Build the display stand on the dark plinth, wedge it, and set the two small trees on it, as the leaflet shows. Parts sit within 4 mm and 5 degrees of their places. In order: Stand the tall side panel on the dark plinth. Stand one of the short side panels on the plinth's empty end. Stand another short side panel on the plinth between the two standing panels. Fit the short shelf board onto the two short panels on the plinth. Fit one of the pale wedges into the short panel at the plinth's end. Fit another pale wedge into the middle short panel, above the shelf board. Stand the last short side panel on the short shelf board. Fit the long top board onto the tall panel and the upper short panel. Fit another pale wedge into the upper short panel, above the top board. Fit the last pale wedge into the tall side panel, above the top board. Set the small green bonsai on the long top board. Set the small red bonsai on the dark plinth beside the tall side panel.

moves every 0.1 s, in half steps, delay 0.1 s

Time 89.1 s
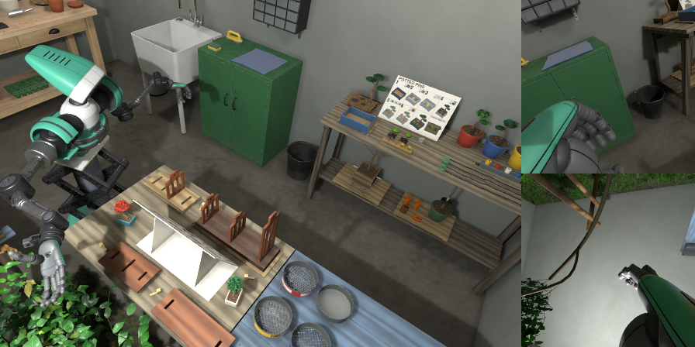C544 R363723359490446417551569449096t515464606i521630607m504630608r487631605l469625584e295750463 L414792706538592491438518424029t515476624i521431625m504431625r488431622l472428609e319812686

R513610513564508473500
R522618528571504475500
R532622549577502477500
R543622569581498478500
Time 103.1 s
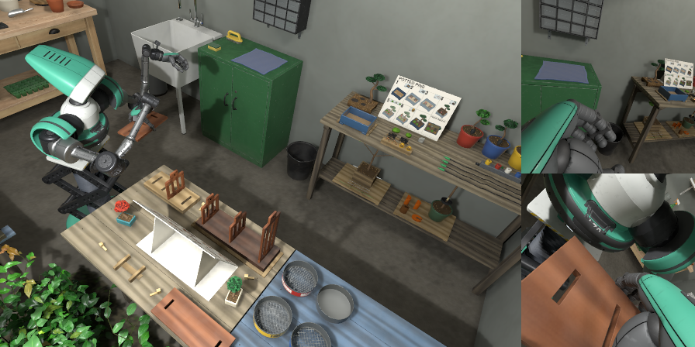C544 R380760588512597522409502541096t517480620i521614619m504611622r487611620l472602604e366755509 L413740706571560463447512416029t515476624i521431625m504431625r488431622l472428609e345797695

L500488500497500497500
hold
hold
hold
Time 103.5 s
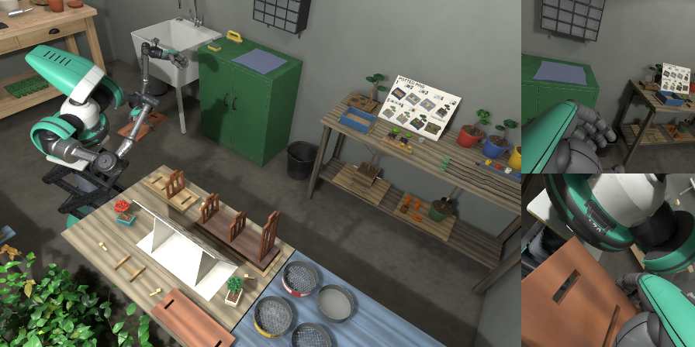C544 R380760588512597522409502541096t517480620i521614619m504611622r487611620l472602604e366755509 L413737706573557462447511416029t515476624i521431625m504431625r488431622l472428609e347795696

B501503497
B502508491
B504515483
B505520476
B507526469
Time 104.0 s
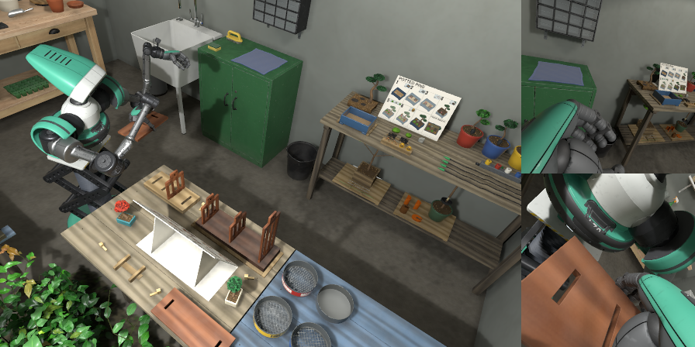C544 R381760589513597522410502543096t517480620i521614619m504611622r487611620l472602604e365755510 L417737706572557461445512417029t515476624i521431625m504431625r488431622l472428609e350796697

L501502503 B509532463
B510538457
B512542451
B514547444
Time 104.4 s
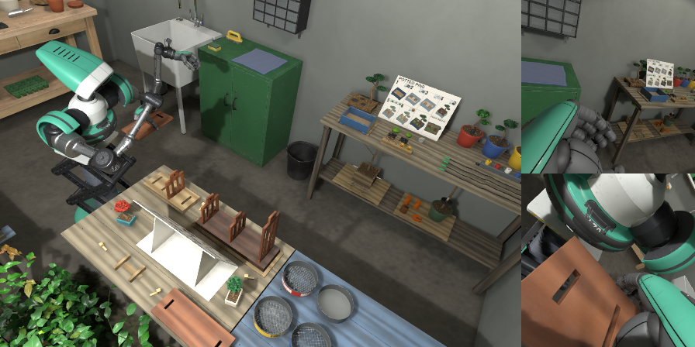C544 R386760591515597521414502552096t517480620i521614619m504611622r487611620l472602604e363755515 L433737704567557454437512423029t515476624i521431625m504431625r488431622l472428609e366796703

B516551439
B517556434
B518559430
B519563425
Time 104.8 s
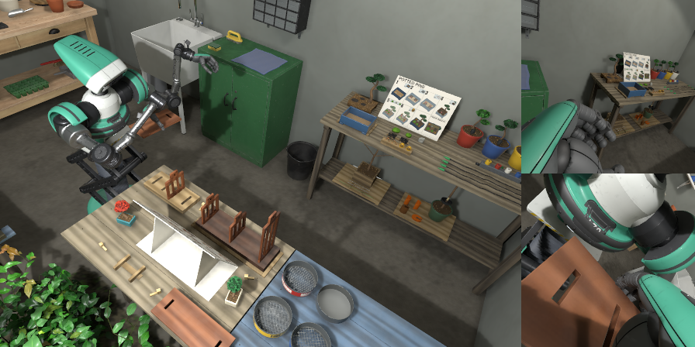C544 R395760595518597518424502565096t517480620i521614619m504611622r487611620l472602604e359755523 L461737698559557443425511435029t515476624i521431625m504431625r488431622l472428609e394796707

B521565422
B522568419
B523570417
B523572415
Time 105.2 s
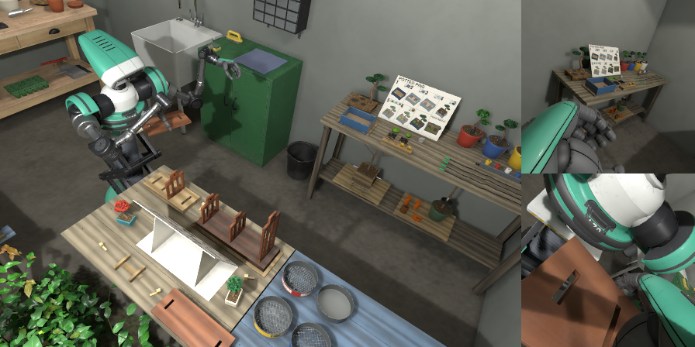C544 R407760597522597513440502580096t517480620i521614619m504611622r487611620l472602604e356755534 L493737683545557431413511453029t515476624i521431625m504431625r488431622l472428609e430796707

B524573414
B524573413
B524573413
B523572413
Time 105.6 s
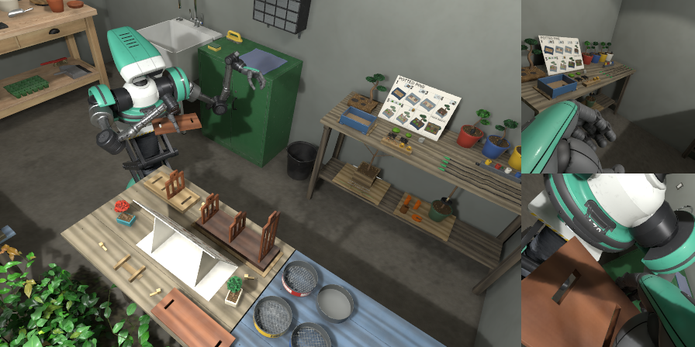C544 R421760596524597508461502592096t517480620i521614619m504611622r487611620l472602604e356755547 L526737659527557423404511475029t515476624i521431625m504431625r488431622l472428609e470796697

B523572414
B523570416
B522569419
B521566421
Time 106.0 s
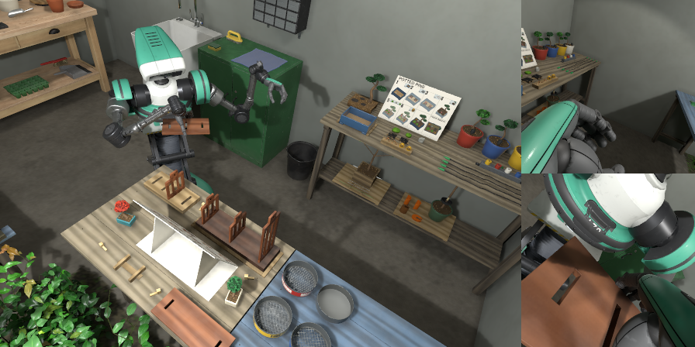C544 R433760591525597502485502599096t517480620i521614619m504611622r487611620l472602604e359755560 L551737627507557418401511499029t515476624i521431625m504431625r488431622l472428609e506796677

B520564424
B519560428
B517557433
B515552438
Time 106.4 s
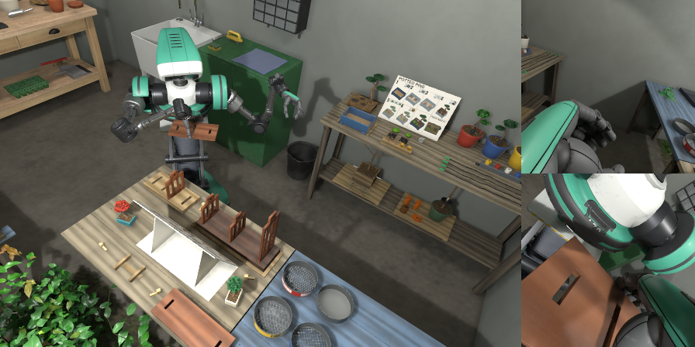C544 R444760584525597496506502600096t517480620i521614619m504611622r487611620l472602604e364755570 L566738594489557419403511521029t515476624i521431625m504431625r488431622l472428609e533796653

B514548443
B513543449
B511539455
B509533461
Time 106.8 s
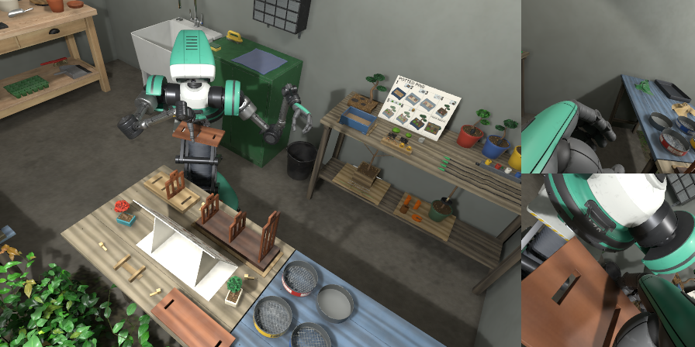C544 R450760578524597492523502597096t517480620i521614619m504611622r487611620l472602604e370755577 L573738568476557422408511536029t515476624i521431625m504431625r488431622l472428609e550796631

B507528467
B506522474
B504516482
B503509489
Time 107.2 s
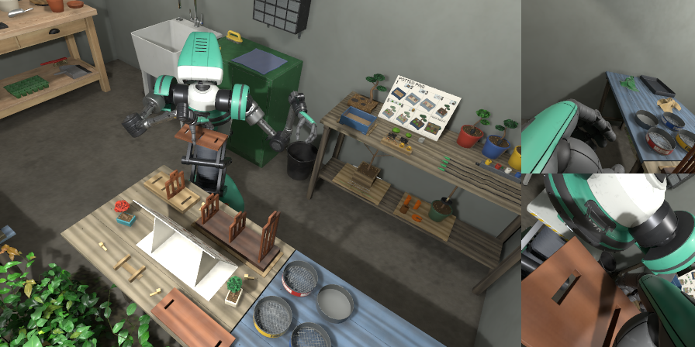C544 R454760574523597490532502595096t517480620i521614619m504611622r487611620l472602604e373755581 L574738551469557424411511545029t515476624i521431625m504431625r488431622l472428609e558796617

B501504495
B503504498
B507509498
B514516495
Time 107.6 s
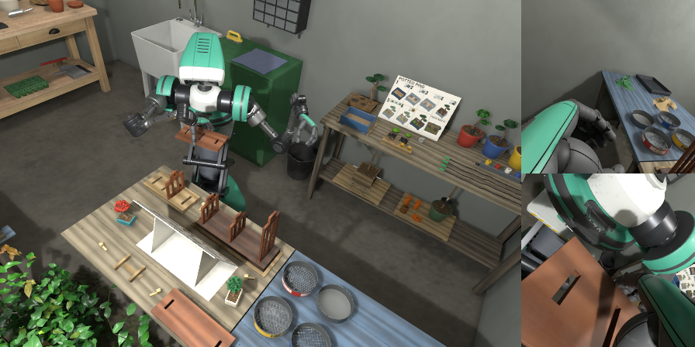C544 R454760573523597489534502594096t517480620i521614619m504611622r487611620l472602604e374755581 L574737548467557425412511547029t515476624i521431625m504431625r488431622l472428609e559796614

B520522493
B525528491
B530533489
B534537487
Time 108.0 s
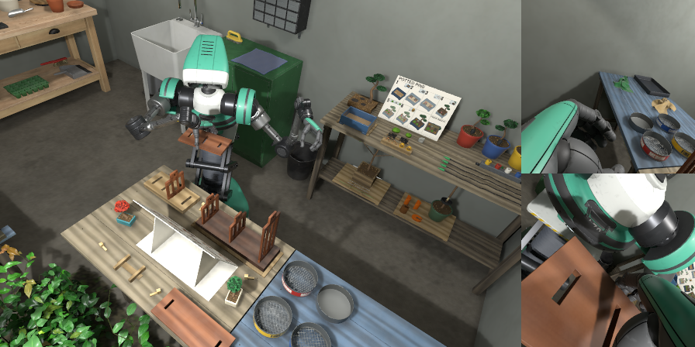C544 R460760564523597489536502593096t517480620i521614619m504611622r487611620l472602604e380755574 L580737538466557426413511548029t515476624i521431625m504431625r488431622l472428609e566796603

B537541486
B539544485
B542546484
B543548484
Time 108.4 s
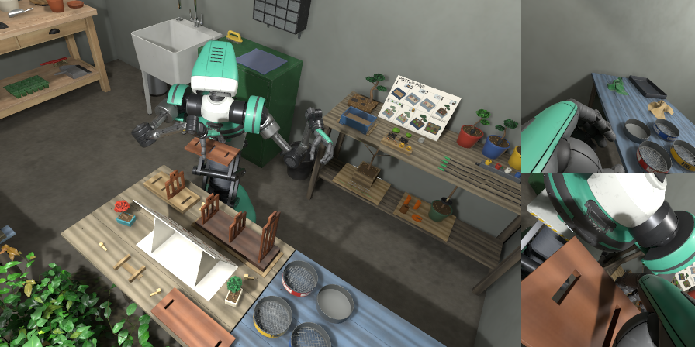C544 R471760548522597488539502592096t517480620i521614619m504611622r487611620l472602604e391755561 L589737516463557427415512552029t515476624i521431625m504431625r488431622l472428609e578796583

B544549484
B544548484
B543547484
B540545485
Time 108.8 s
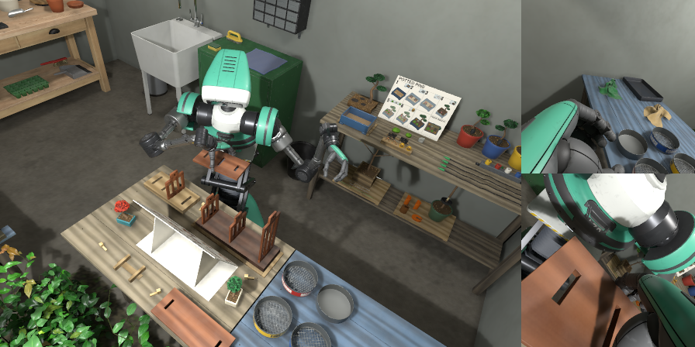C544 R483760527522597487544502590096t517480620i521614619m504611622r487611620l472602604e404755543 L600738490460557429418511556029t515476624i521431625m504431625r488431622l472428609e591796557

B538542485
B535538487
B531534488
B526529490
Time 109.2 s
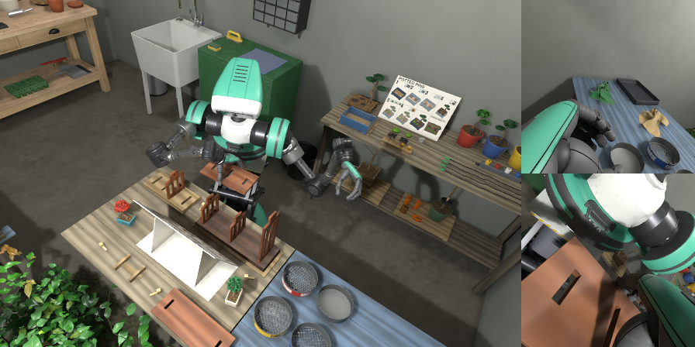C544 R493760508521597486547502588096t517480620i521614619m504611622r487611620l472602604e414755528 L608738466457557431420511559029t515476624i521431625m504431625r488431622l472428609e602796533

B521524492
B516518494
B510512496
B505505498
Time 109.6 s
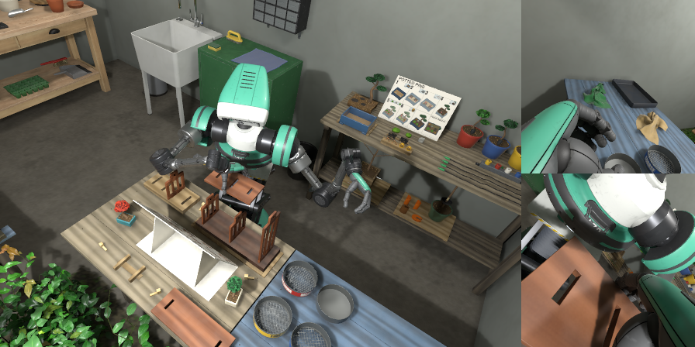C544 R498760496521597486549502587096t517480620i521614619m504611622r487611620l472602604e420755518 L612738451455558432422511561029t515476624i521431625m504431625r488431622l472428609e608796519

hold
hold
hold
hold
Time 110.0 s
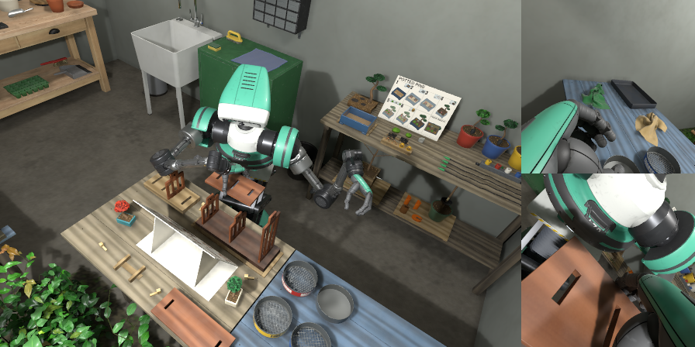C544 R498760495521597486550502587096t517480620i521614619m504611622r487611620l472602604e421755517 L612737450455557432422511561029t515476624i521431625m504431625r488431622l472428609e609796517

hold
R489510488500502500500
R477522475500504500500
R464536463500508500500e479512512
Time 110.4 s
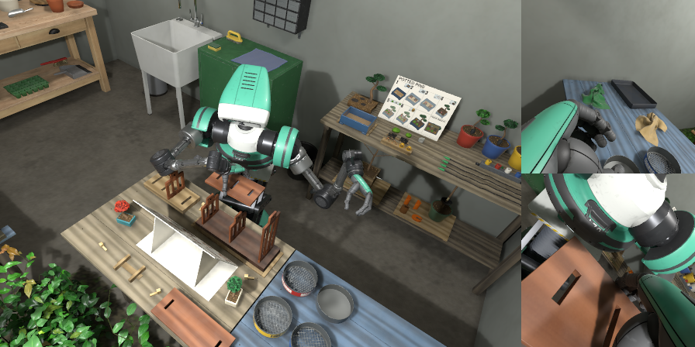C544 R498761494521597486550502587096t517480620i521614619m504611622r487611620l472602604e421756517 L613738450455557432422511561029t515476624i521431625m504431625r488431622l472428609e609796517

R459542457500508500500e472498516
R463546458500508500500e473500517
R471544467500506500500e484508511
R485540482
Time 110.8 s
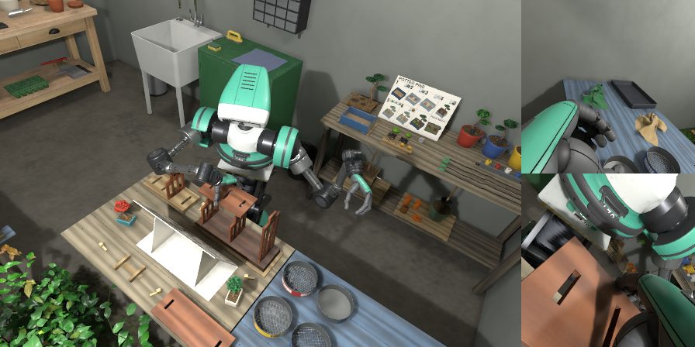C544 R490770486520597485555502584096t517480620i521614619m504611622r487611620l472602604e416757520 L612737450455557432422511561029t515476624i521431625m504431625r488431622l472428609e609796517

R492534493
R498520499
hold
hold
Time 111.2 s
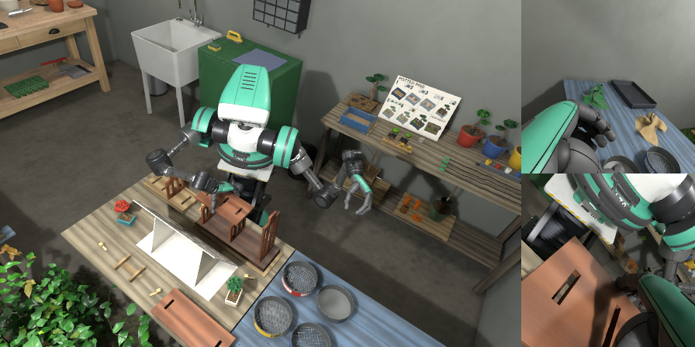C544 R488777483520597485556502583096t517480620i521614619m504611622r487611620l472602604e414760522 L612738450455557432422511561029t515476624i521431625m504431625r488431622l472428609e609796517

hold
hold
hold
R499498502
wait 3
R496502501
R494506498499502502500
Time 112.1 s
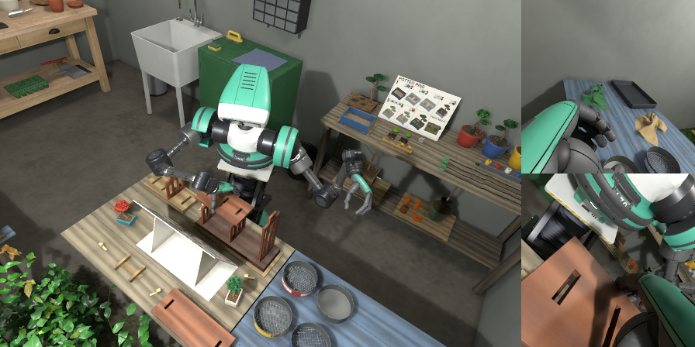C544 R488777483520597485556502583096t517480620i521614619m504611622r487611620l472602604e414760522 L612737450455557432422511561029t515476624i521431625m504431625r488431622l472428609e609796517

R496510499
R500510500
R499510502
R499510502
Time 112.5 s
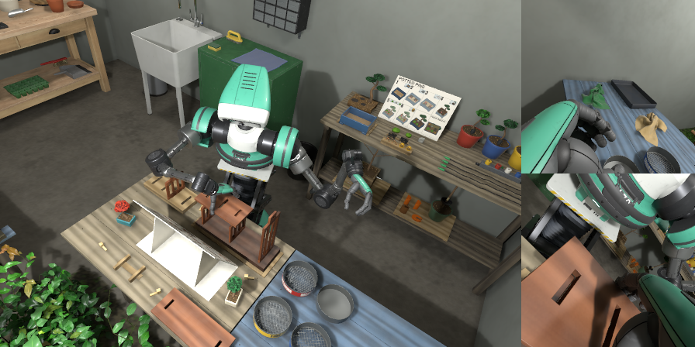C544 R488779483519597484556503583096t517480620i521614619m504611622r487611620l472602604e414761522 L612737450455557432422511561029t515476624i521431625m504431625r488431622l472428609e609796517

hold
hold
hold
R500512500
R500526500
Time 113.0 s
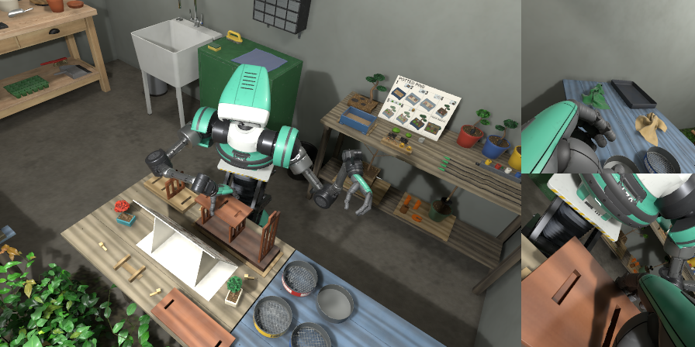C544 R487781483519597484556503583096t517480620i521614619m504611622r487611620l472602604e414762522 L612737450455557432422511561029t515476624i521431625m504431625r488431622l472428609e609796517

R499534502
R499528502
R499518502
hold
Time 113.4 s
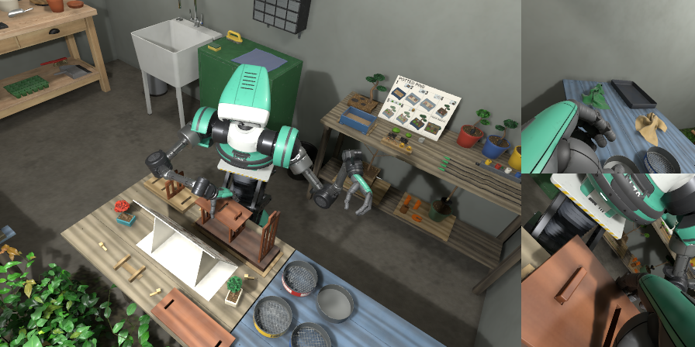C544 R487786483519597484556503582096t517480620i520614619m504612622r487611620l472602604e413765523 L612737450455557432422511561029t515476624i521431625m504431625r488431622l472428609e609796517

hold
hold
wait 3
R499506502499500497500
R497500501497500495500
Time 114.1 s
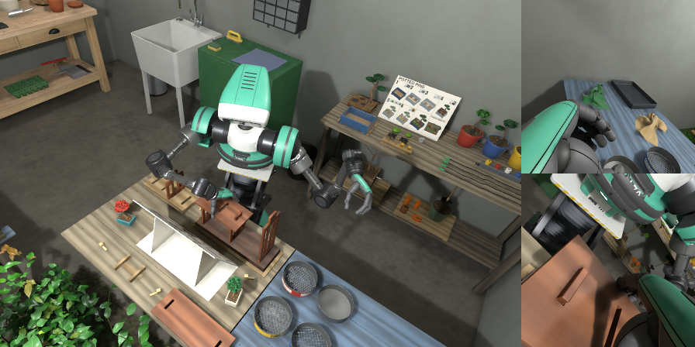C544 R488786483519597484557502582096t515480619i519614619m503612622r487611620l472602604e413765523 L612738450455557432422511561029t515476624i521431625m504431625r488431622l472428609e609796517

R497494501496500492500
R497490503496500492500
R497498503e489498507
R499508502
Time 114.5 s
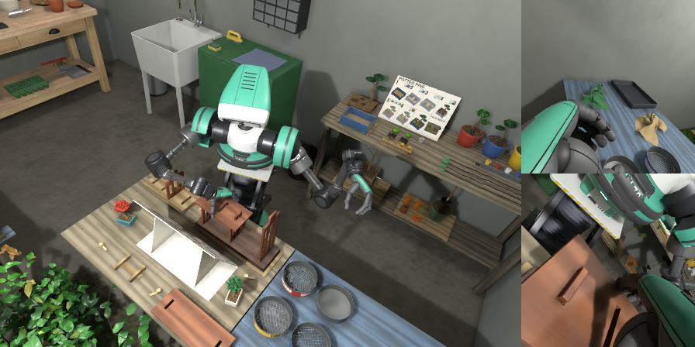C544 R487785483523596482557502582096t516480620i520614619m504612622r487611620l472602604e412766525 L612738450455557432422511561029t515476624i521431625m504431625r488431622l472428609e609796517

R500514500498500499500
R500518500
R497516501
R497516501
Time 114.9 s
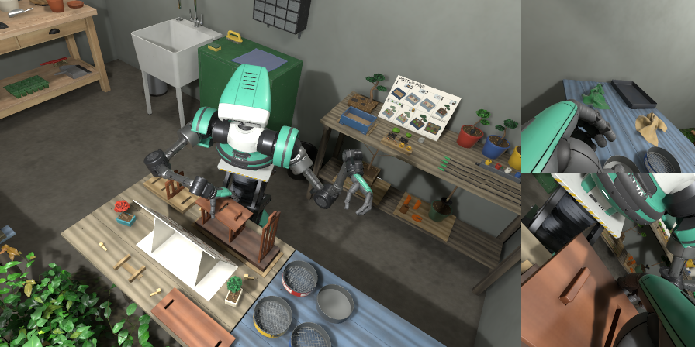C544 R488786483524595481557502582096t515480619i519614619m504612622r487611620l472602604e411766525 L613737450455557432422511561029t515476624i521431625m504431625r488431622l472428609e609796517

hold
hold
R497510501501500498500
R497506501499500497500
R497502501497500495500
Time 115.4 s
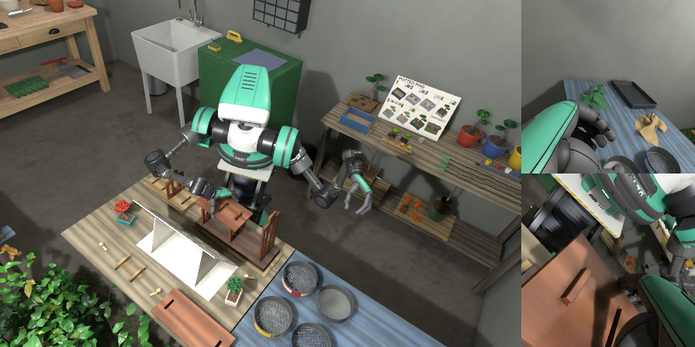C544 R487786483524595481557502582096t514480619i519614619m503612622r487611620l472602604e411766525 L613738450455557432422511561029t515476624i521431625m504431625r488431622l472428609e609796517

R497498501497500495500
R497494501497500495500
R497492501497500495500
R497500501497500495500
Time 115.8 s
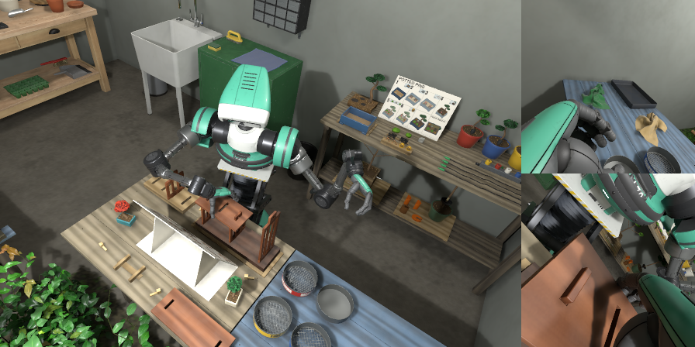C544 R487785483527594479557502582096t515480619i520614619m504612622r487611620l472602604e410767526 L612738450455557432422511561029t515476624i521431625m504431625r488431622l472428609e609796517

R499508502
R499516502
R499520502
R497518501
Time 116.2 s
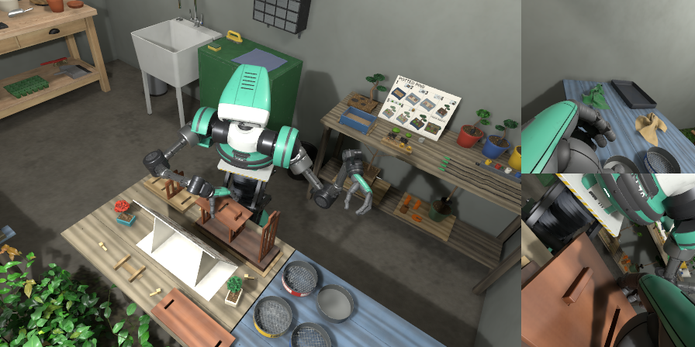C544 R488786483529593478557502582096t514480619i519614619m504612622r487611620l472602604e409767527 L613737450455557432422511561029t515476624i521431625m504431625r488431622l472428609e609796517

hold
hold
R497512501500500500500
R497508501499500497500
R497502501497500495500
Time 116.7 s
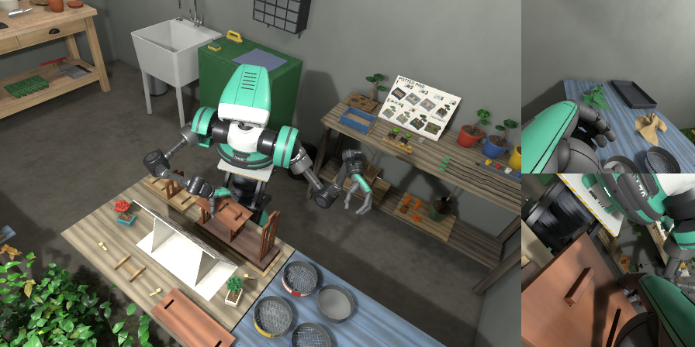C544 R487786483529593478557501582096t513480619i518614619m503612622r486611620l472602604e409768527 L613738450455557432422511561029t515476624i521431625m504431625r488431622l472428609e609796517

R497498501497500495500
R497494501497500495500
R497492501497500495500
R497500501
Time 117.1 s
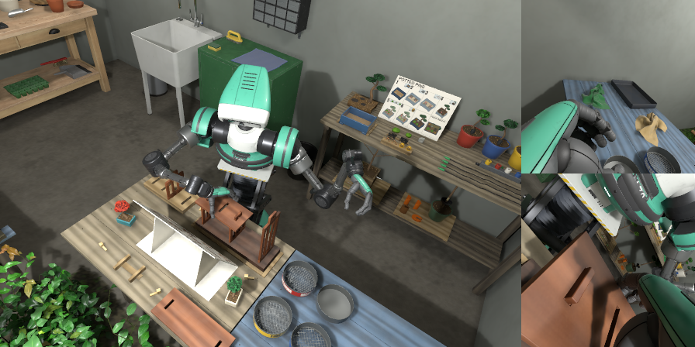C544 R487785483532592476557501582096t514481620i520614619m504612622r487610620l472602604e408769528 L612738450455557432422511561029t515476624i521431625m504431625r488431622l472428609e609796517

R499508502499500497500
R499516502t499513504r501497501
R499520502
R497520503t501514504i501492503
